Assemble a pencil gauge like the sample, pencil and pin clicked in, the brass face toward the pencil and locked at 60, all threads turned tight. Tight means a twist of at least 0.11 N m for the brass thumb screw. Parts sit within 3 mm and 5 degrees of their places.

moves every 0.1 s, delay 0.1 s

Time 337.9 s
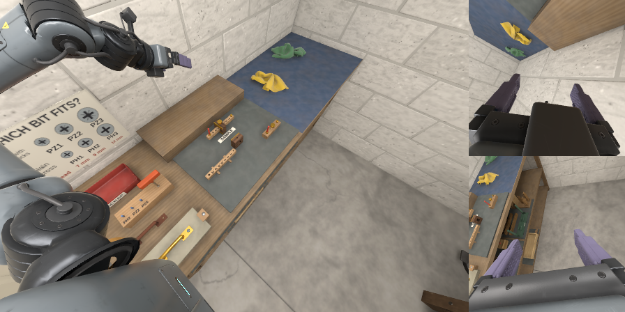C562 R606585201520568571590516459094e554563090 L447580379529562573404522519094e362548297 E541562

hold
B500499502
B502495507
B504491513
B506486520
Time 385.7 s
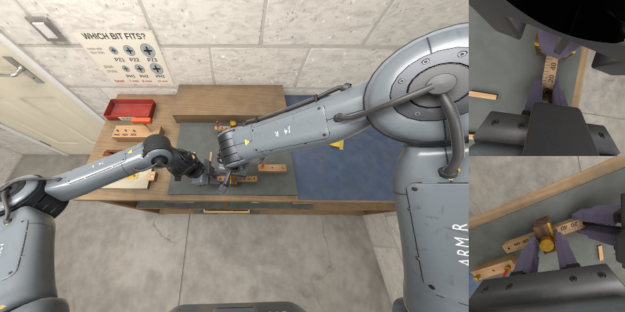C565 R496652299500600500401500513024e546528280 L479662298547588501501501400019e382589263 E499565

hold
hold
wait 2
R500500500500514500500
R500500500500529500500
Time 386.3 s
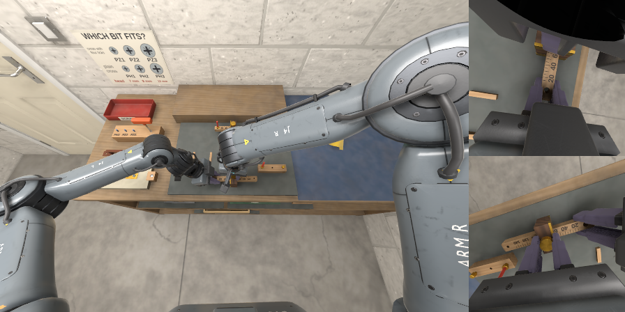C565 R496652299500600500404500527022e547528281 L479662298547588501501501400019e382589263 E499565

R499500500500543500500e517517510
R500500500500553500500e521525513
R500500500500557500500
R500500500500558500500
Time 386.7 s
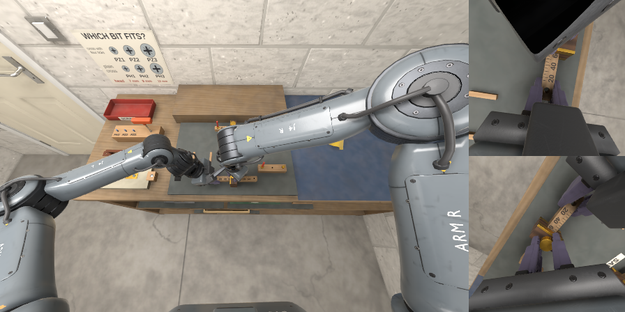C565 R496652299500600500443500582022e554537285 L479662298547588501501501400019e382589263 E499565

R499500500500558500500
R500500500500558500500
R500500500500558500500e508514504 L501500500
R500500500500558500500
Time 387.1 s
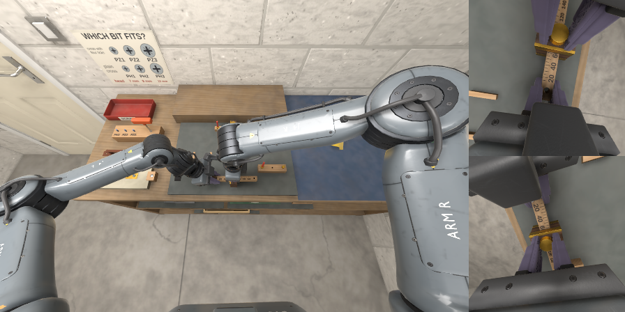C565 R496652299500600500538500592022e559544288 L479662298547589501501500400019e382589263 E499565

R499500500500558500500
R499500500500558500500e505513503
R499500501500559500500e504509502
R499500501500559500500
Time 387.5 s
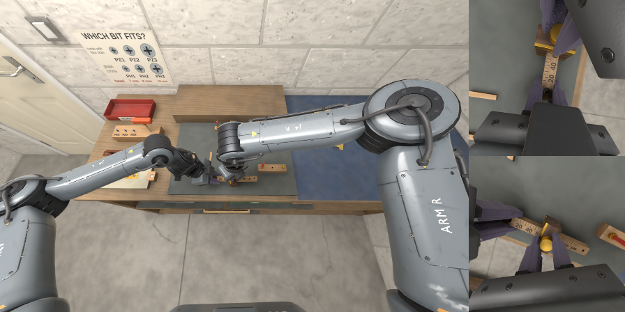C565 R496652298500600500592499539022e561549289 L479662298547589501501500400019e383589263 E499565

R499500501500559500500
R499500501500559501500e506513502
R500500500500559501500e503505500
R499500500500559500500e498496499
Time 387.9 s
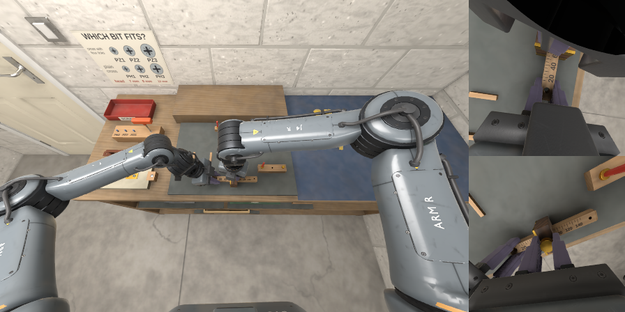C565 R497652299500600500588500453023e563554289 L479662298547588501500501400019e382589263 E499565

R499500499500559500500e498500500
R498500500500559500500e498498500
R499501500500559500500e498500500
R499500501500559500500e499500500
